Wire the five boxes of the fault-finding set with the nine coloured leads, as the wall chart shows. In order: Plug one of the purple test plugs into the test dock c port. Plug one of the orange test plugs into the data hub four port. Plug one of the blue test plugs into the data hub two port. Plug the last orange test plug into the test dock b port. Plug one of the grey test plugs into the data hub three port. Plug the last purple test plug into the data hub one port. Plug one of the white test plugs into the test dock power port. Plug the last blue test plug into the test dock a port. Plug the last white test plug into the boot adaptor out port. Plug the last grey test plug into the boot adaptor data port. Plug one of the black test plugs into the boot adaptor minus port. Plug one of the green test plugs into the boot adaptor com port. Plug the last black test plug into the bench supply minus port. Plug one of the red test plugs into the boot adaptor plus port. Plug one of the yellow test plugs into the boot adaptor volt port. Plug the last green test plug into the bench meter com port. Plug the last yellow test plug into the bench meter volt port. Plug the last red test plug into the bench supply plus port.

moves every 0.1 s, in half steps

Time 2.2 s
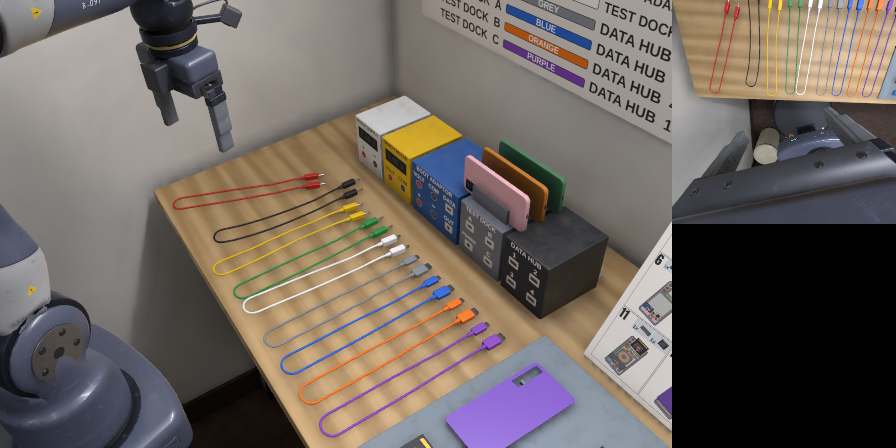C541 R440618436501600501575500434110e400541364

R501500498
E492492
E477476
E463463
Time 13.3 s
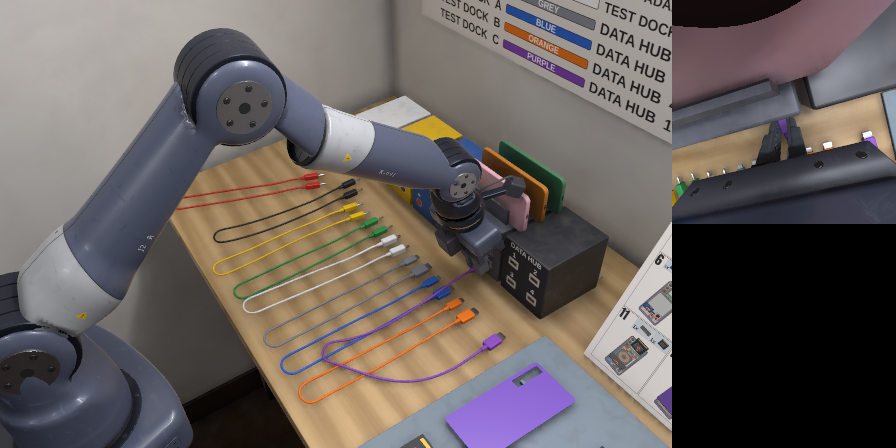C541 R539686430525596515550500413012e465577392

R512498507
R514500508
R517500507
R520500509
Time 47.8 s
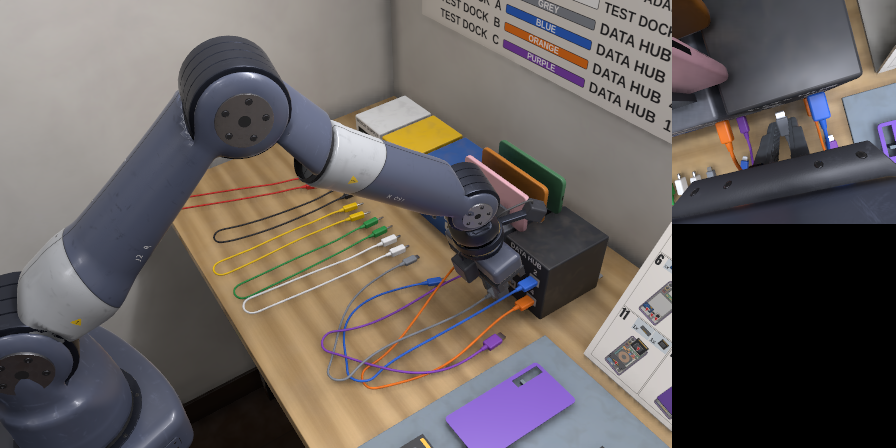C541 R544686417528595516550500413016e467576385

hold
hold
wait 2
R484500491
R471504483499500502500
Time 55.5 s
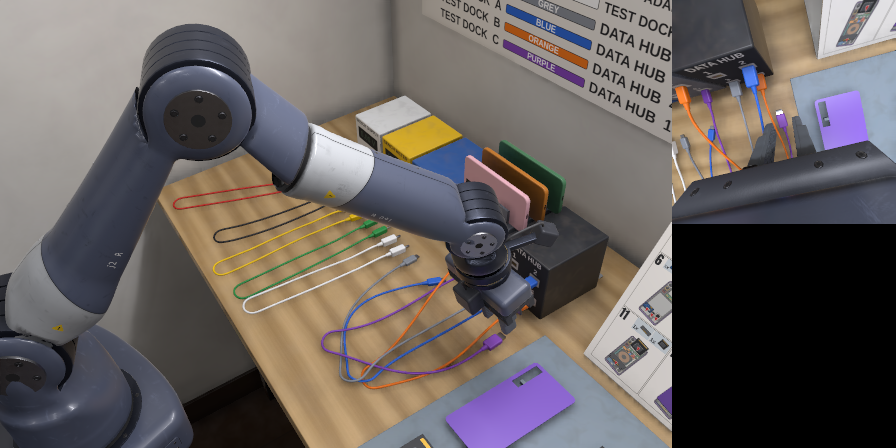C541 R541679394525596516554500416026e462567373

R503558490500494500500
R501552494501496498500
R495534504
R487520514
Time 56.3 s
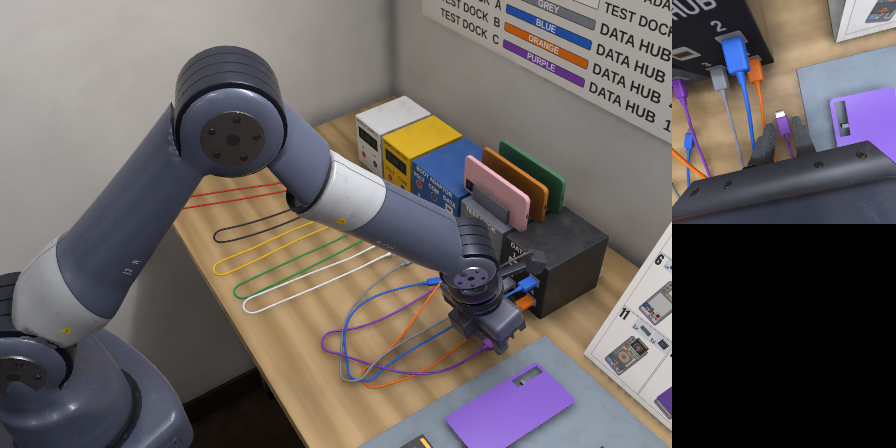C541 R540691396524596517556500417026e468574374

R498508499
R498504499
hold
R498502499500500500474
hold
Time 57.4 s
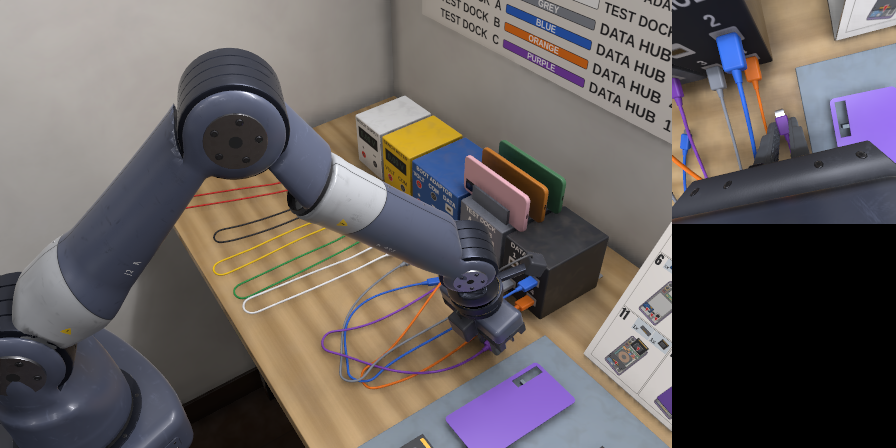C541 R540692396525595516556500417016e468574374

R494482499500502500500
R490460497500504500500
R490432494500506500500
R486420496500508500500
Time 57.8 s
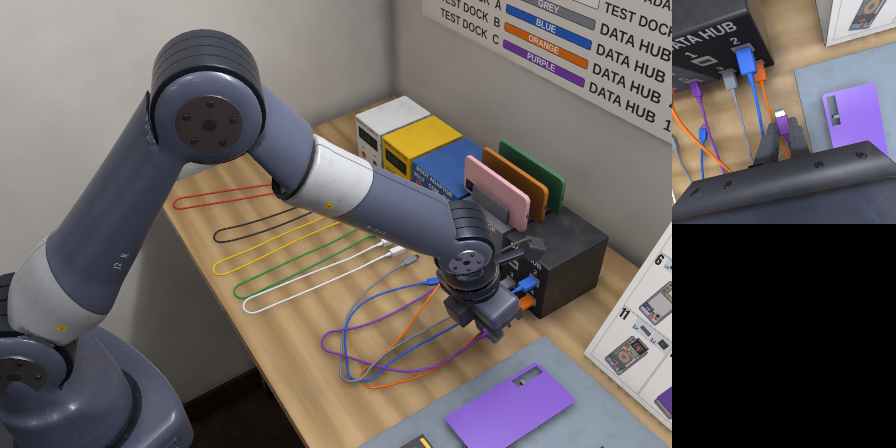C541 R538681395525595516553500415017e464569374

R474434524500508500500
R470458556
R484480574499502502500
R510498571
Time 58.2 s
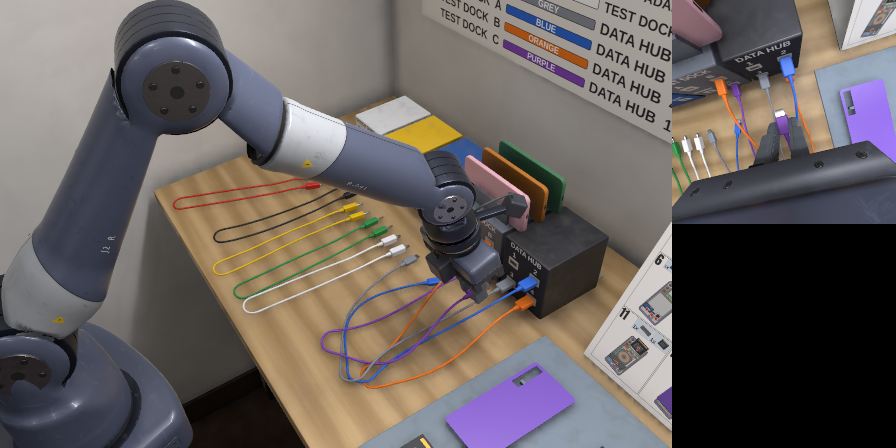C541 R534674407525596514550500414016e457564378

R532508556
R544506540
R539504528501500498500
R528500519
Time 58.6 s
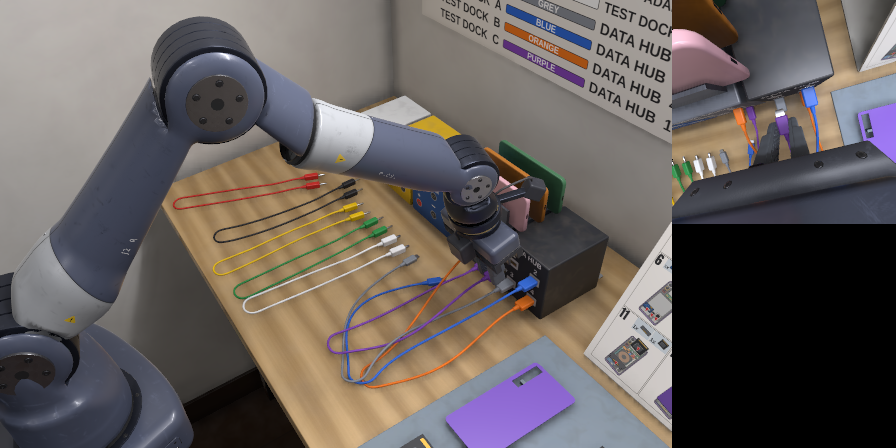C541 R542676416525596514550500413016e462570383

R514500508
hold
R498498499
hold
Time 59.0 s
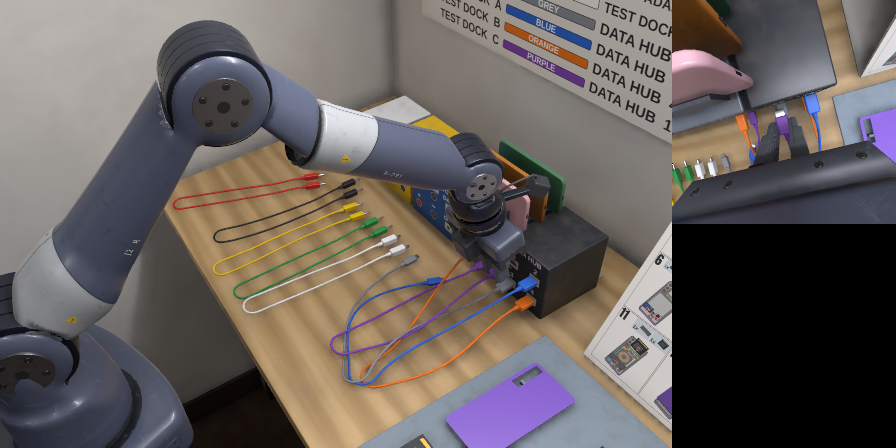C541 R544675416526596515550500414016e463571384

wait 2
R500498500
R503498502500502500500
R507498504
R507498504
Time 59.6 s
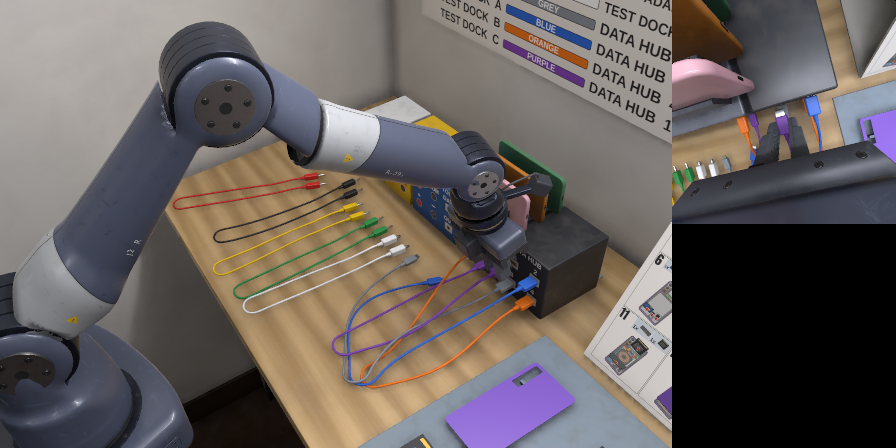C541 R545675417526596514550500413016e464572384

R507498504
R509498505
R509498505503500499500
R509498505
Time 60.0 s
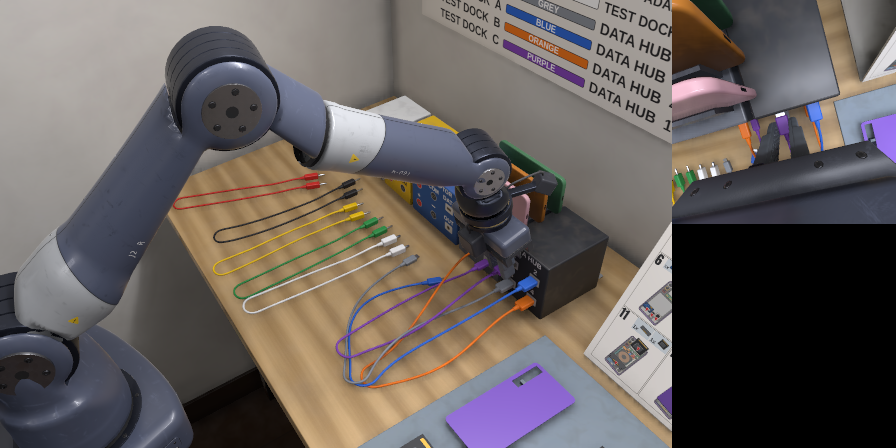C541 R546675418525596515549500413016e465573385

R513498505
R515498506
R518498508
R519498511
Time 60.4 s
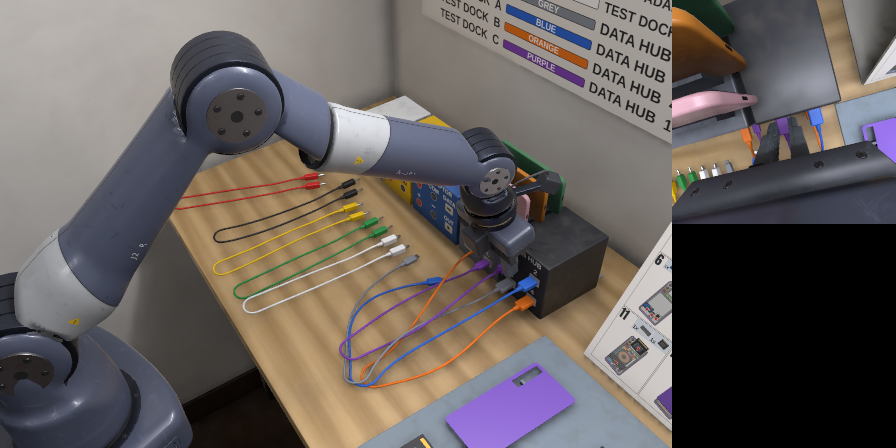C541 R547675418524596515550501413016e466575385

R514498508500500496500
hold
hold
R507498504
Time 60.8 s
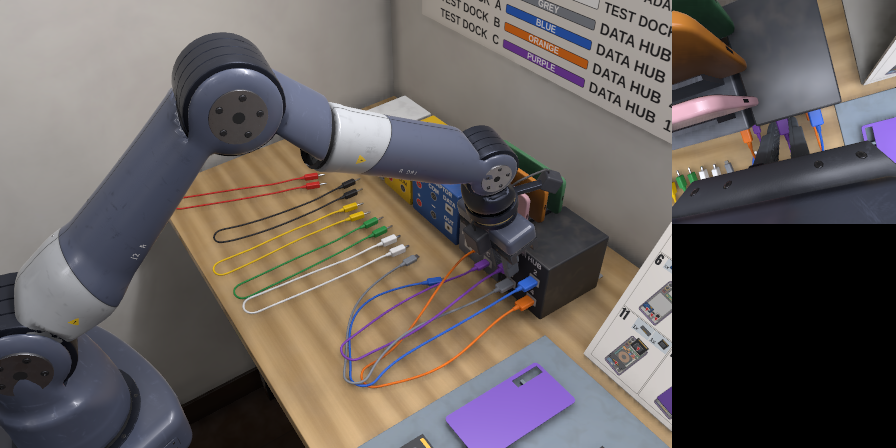C541 R547675419524596514550500413016e466575385

R503498499503500495510
R501496498
hold
hold
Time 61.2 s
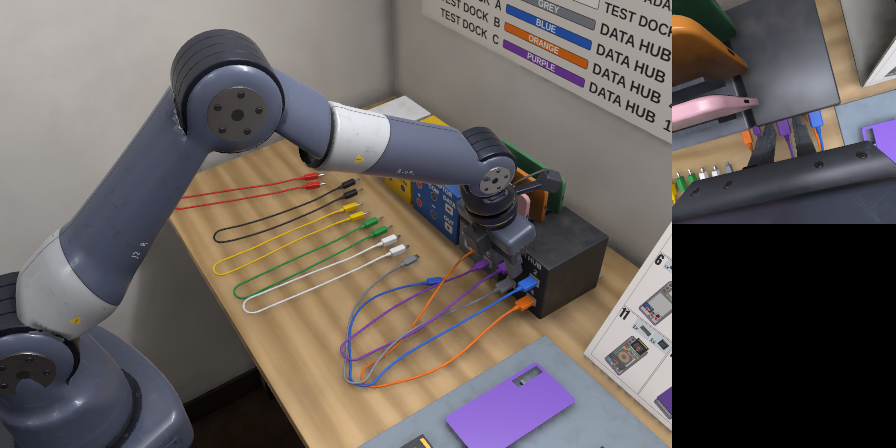C541 R548675419526595515550500413026e466574385

R497496498
R496478500
R490458506
R467458525
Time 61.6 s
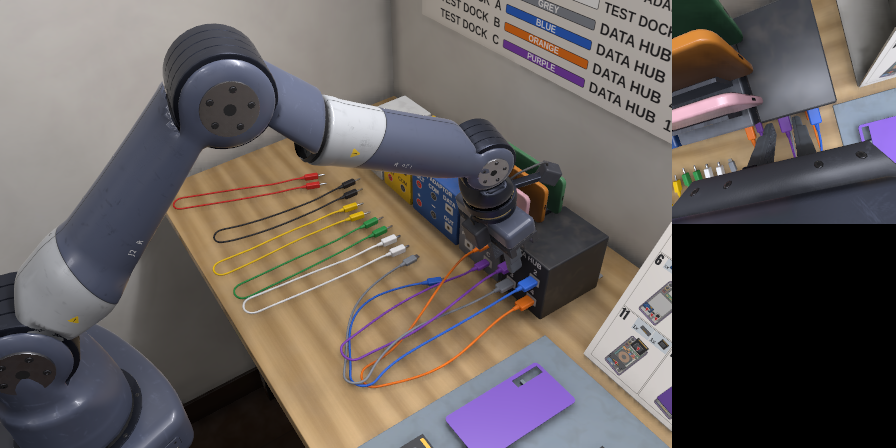C541 R547671419526595515550500413026e464572385

R442468545
R424484560
R419494564500500500497
R416498565
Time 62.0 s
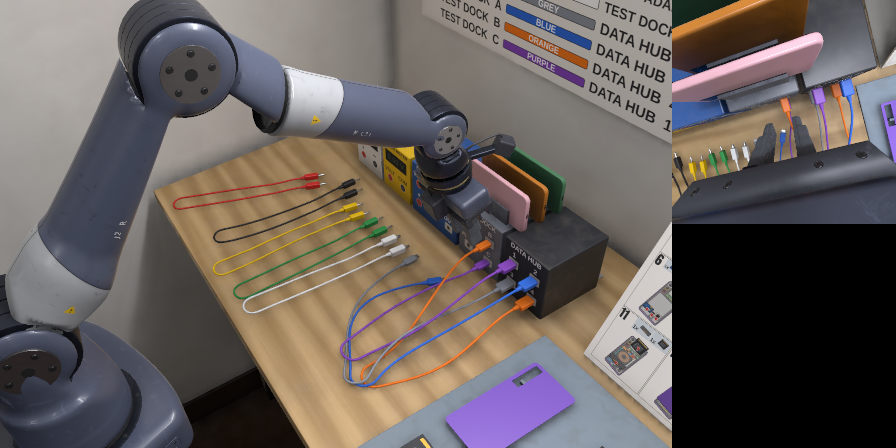C541 R532667431526595515550500413025e454565389

R419498564
R417500563499498502500
R422506559
R442526545
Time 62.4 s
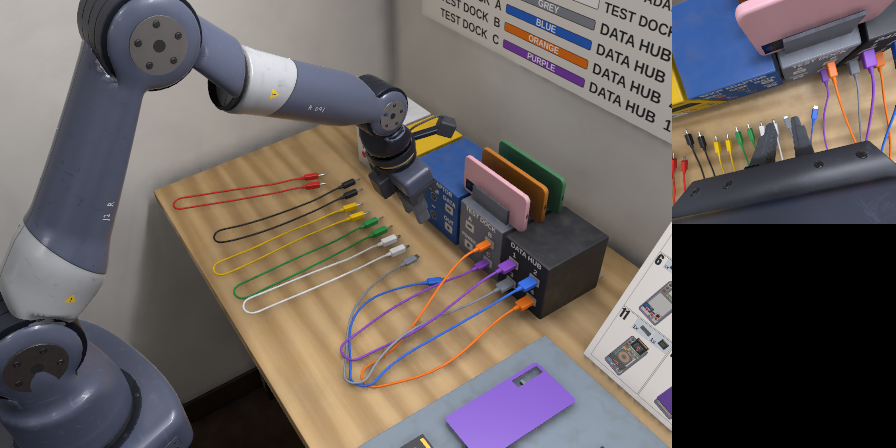C541 R516667443526596515550500414023e445561395

R462546529500500500500
R484548512
R494538503
R498520499
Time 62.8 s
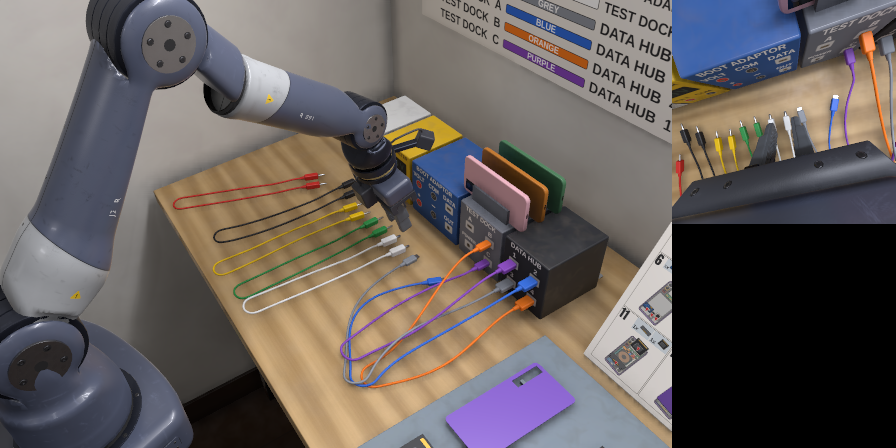C541 R510676449526596515550500413023e446564400

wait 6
R501498498
hold
R499498497
hold
hold
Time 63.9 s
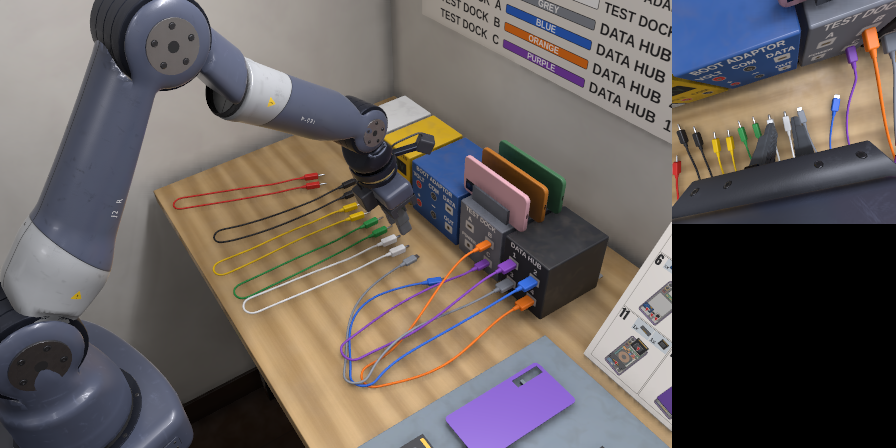C541 R510677449525596515550500414023e447564400

R493518496500506500500
R490538494500512500500
R490546494500512500500
R494544494
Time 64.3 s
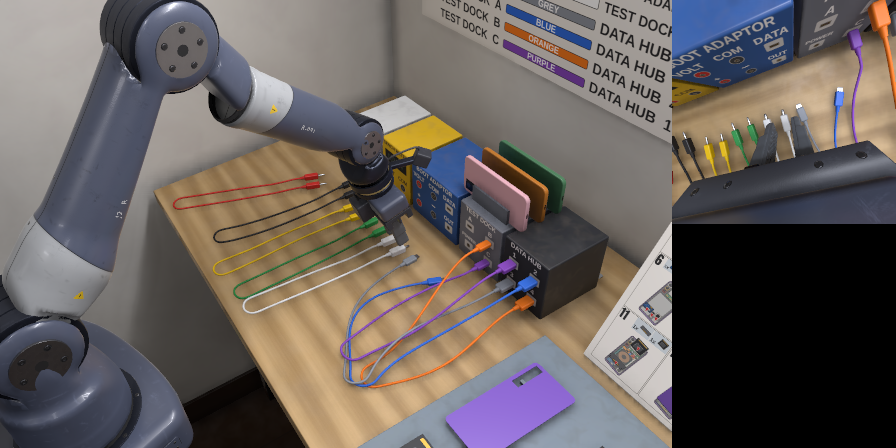C541 R508684448526596513545500410023e448567402

R497534498
R498524499500502500500
R498518499
R499514497
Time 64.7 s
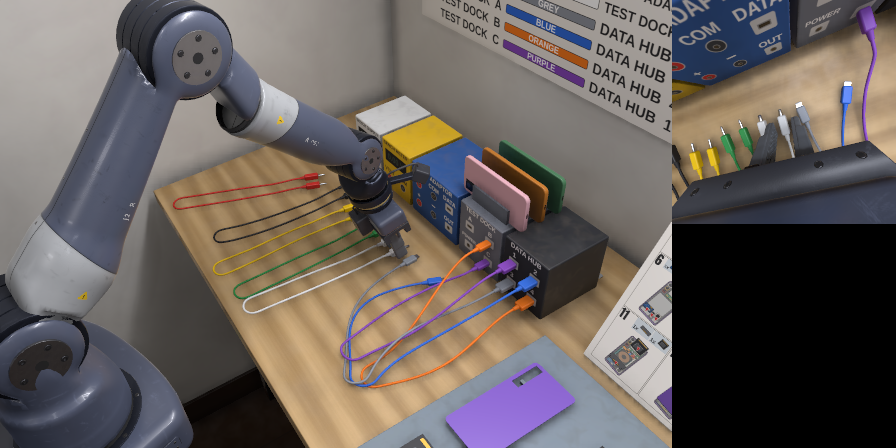C541 R508690448526596513543500410023e451570404

R499510497
R499506497
R498502499
hold
R500502500500500500477
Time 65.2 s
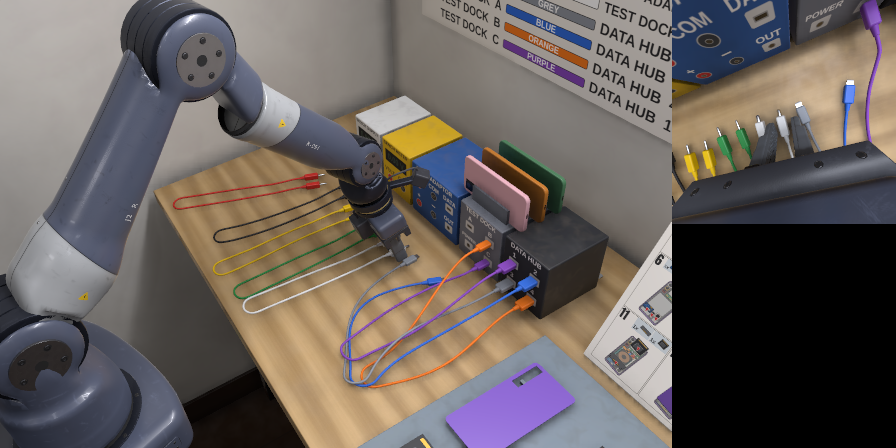C541 R508692448526596513543500410023e451571405

hold
hold
hold
R500502496
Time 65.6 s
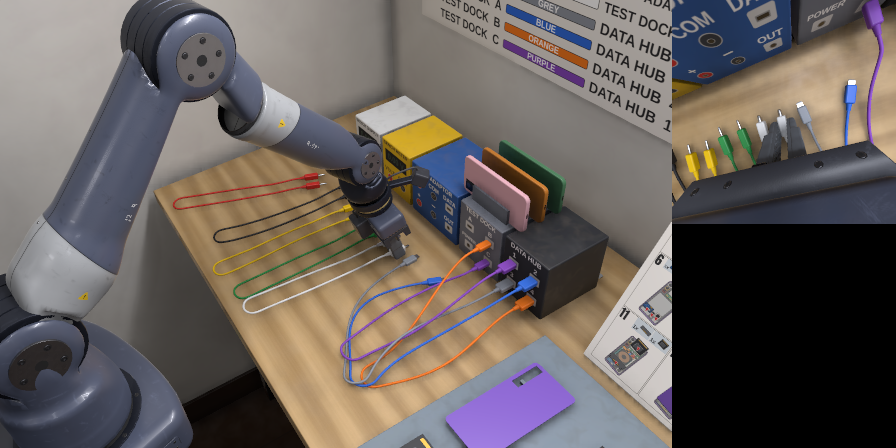C541 R508692448526596513543500410011e451571405

hold
R499498497
R499482497
R505460496
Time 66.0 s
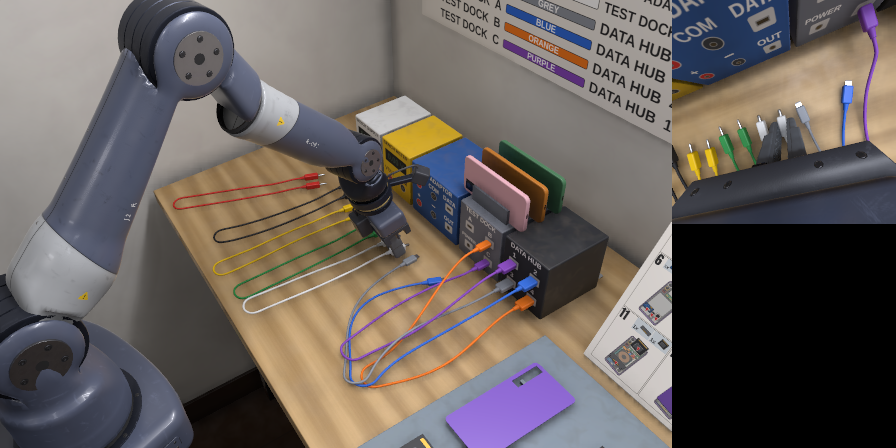C541 R508691448526596513543500410011e451570404

R522446490501498498500
R546444481500494500500
R568464470500492500500
R583488465501492498500
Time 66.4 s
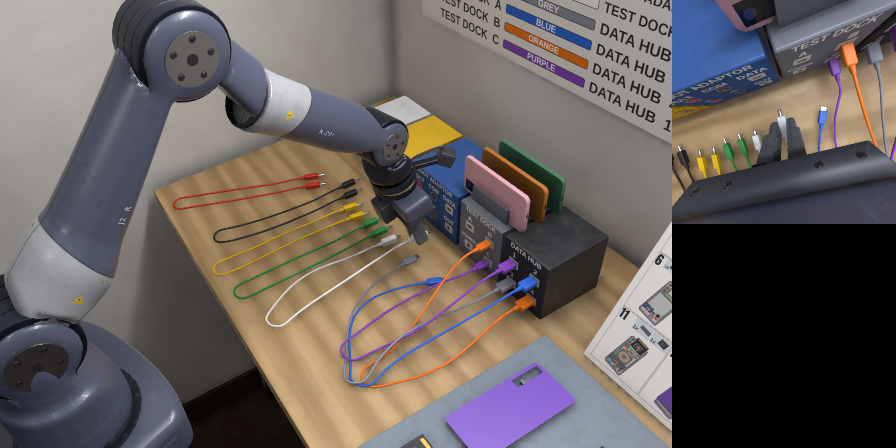C541 R519681443526595514547500412011e451568399

R579508467501494498500
R564516473501494498500
R537522484
R513524494
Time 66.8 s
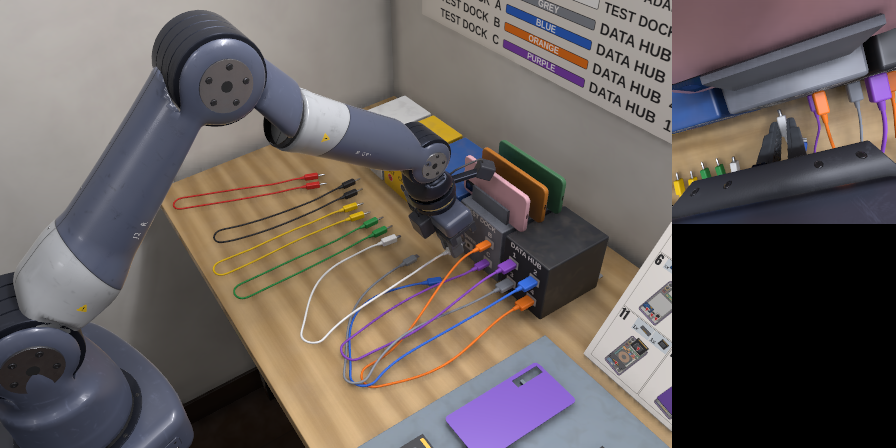C541 R531685439526595515550500414011e460574396

R501516498
hold
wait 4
R499500502
R502500504502500501500
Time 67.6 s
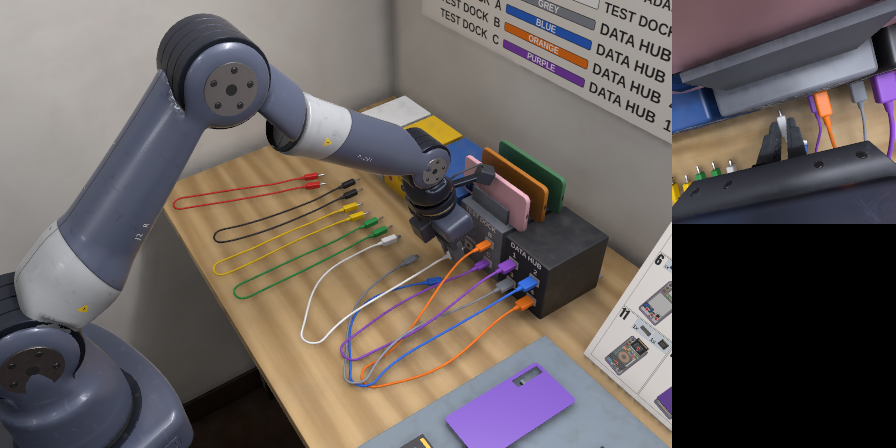C541 R531686439527595515550500413011e461575397

R507498504
R508498502
R507500504
R509498505
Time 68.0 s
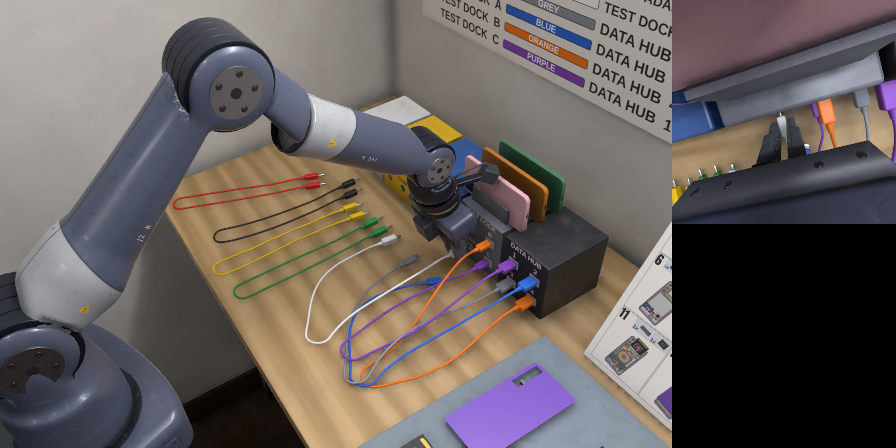C541 R532686440526595516550501413011e462576397

R510498506
R512498507
R514498508
R516498509
